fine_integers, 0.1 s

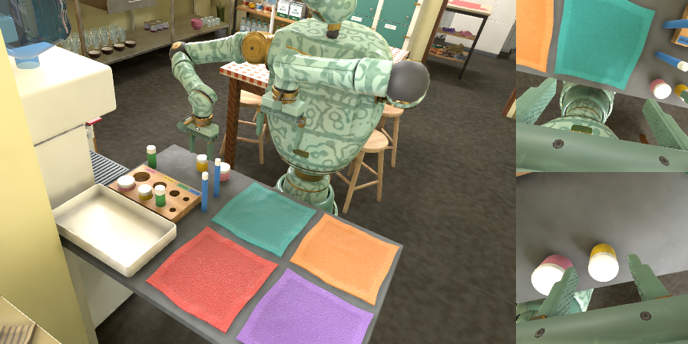R 302 -314 77, 1 -1 -100, -1 -100 1, 64. L 348 -14 277, 0 0 -100, 0 -100 0, 110. Base. Camera 1213 346 816, -74 -35 -58, -49 86 11
30244,-31405,7715,31348,-220,142,6406,34829,-1384,27706,31414,6,-21,11000,0,0,0

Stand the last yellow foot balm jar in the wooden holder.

29479,-31453,7271,31358,-218,87,6406,34841,-1394,27705,31416,3,-5,11000,-4,-11,-6
